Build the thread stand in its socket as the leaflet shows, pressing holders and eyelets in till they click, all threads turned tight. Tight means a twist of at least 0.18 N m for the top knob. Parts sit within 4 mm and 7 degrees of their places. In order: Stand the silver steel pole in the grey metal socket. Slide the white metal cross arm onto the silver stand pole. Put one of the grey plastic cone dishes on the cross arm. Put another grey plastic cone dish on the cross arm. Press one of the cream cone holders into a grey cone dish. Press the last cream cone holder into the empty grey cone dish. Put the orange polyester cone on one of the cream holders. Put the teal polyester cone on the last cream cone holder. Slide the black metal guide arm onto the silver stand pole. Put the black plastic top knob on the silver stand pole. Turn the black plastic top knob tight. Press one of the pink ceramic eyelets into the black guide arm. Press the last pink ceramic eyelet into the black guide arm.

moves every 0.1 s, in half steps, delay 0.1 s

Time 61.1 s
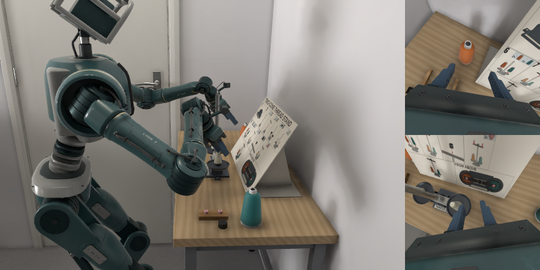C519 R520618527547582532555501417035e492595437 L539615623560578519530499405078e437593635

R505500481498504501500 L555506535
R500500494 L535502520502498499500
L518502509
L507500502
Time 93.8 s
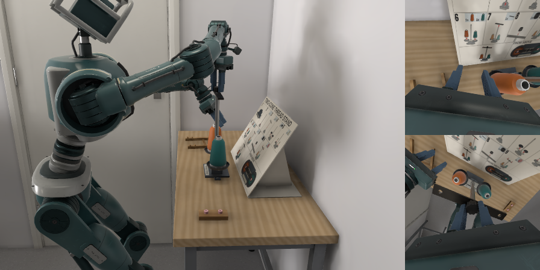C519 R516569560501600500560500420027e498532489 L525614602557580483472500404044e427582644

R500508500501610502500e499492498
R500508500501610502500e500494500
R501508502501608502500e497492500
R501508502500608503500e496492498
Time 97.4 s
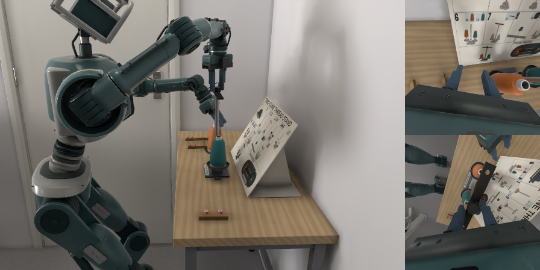C519 R516568560501600500570499571036e489515490 L525614602557580483472500404044e427582644

R500502500499386498500e512516498
R500500500499386498500
R500500500500386500500
R500500500500388500500e510516499
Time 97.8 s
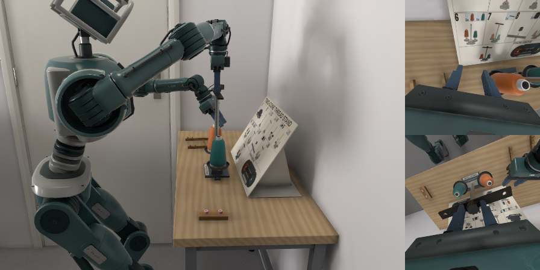C519 R516568560501600500496500600036e491519489 L525614603557580483472500404044e427582644

R502500499499388498500
R502500499499388498500
R500500500499386498500e508514501
R500500500499386498500
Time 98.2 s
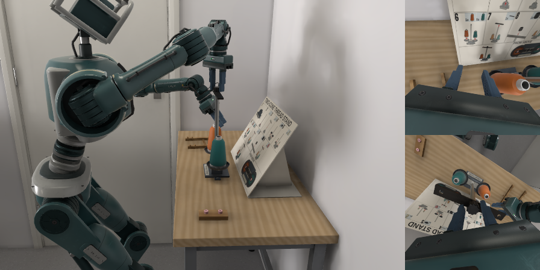C519 R516568560501600500424500565036e494522488 L525614602557580483472500404044e427582644

R500500500499386498500e506510500
R500502500500388500500
R500500500500388500500
R500500500499386498500e506512500
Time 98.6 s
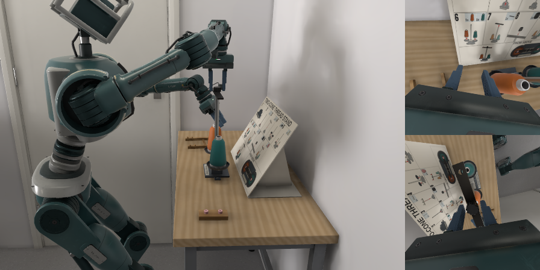C519 R516568560501600501401501489036e495525488 L525614602557580483472500404044e427582644

R500500500499386498500
R500500500499386498500
R500502500499388498500e504510502
R500500500499388498500
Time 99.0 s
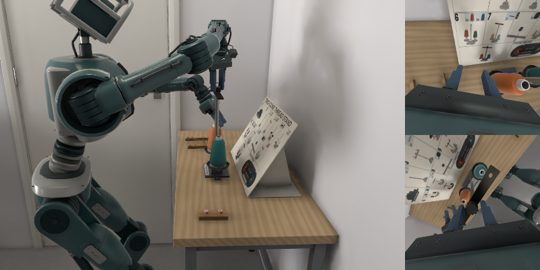C519 R516568560501600500441501420036e497528489 L525614602557580483472500404044e427582644

R500500500499386498500
R500500500500386500500e503508500
R502500499500394500500
R500500500500434500500
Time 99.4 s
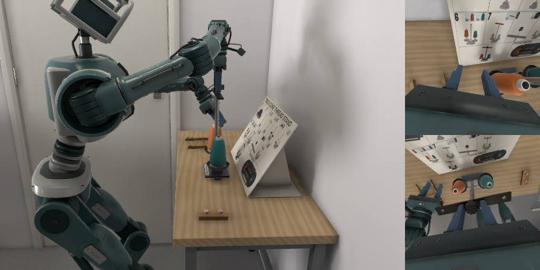C519 R516568560501600500518500402036e497530489 L525614602557581483472500404044e427582644

R500500500500474500500
hold
hold
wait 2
R500502500500512500464
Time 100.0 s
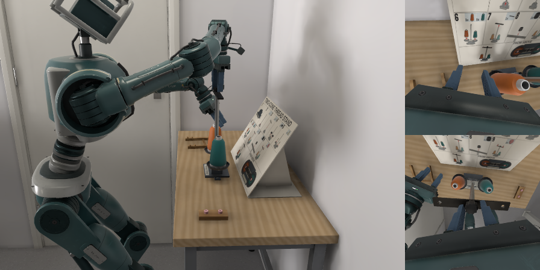C519 R516568560501600500537500407036e498531489 L525614602557580483472500404044e427582644

R500504500500530500500
R500504500500562500500
R500502500500594500500e496488498
R500502500500610500500
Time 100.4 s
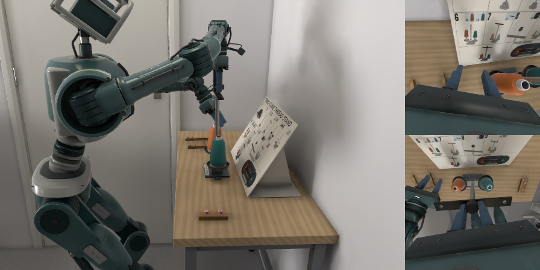C519 R516569560501600500515500401027e498531489 L525614602557580483472500404044e427582644

R500502500501614502500
R500502500501614502500e496488498
R500502500501614502500
R500502500498614501500e493486501
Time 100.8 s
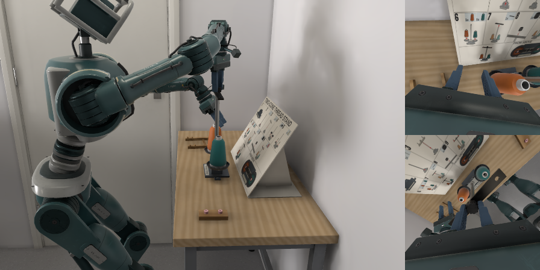C519 R516569560501600501439501421026e497528488 L525614602557580483472500404044e427582644

R500502500500614503500
R500502500501614502500e493486501
R500502500501614502500
R498502501501614502500
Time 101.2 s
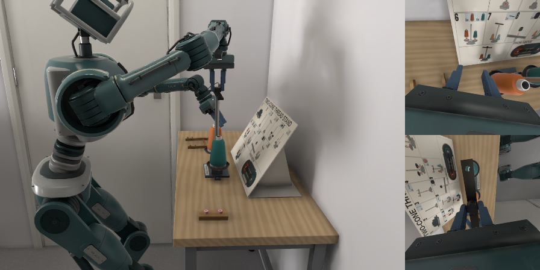C519 R516569560501600501400501491026e495525488 L525614602557580483472500404044e427582644

R498502501500614503500e491484502
R498502501501614502500
R498502501501614502500
R498502501501612502500e491486502
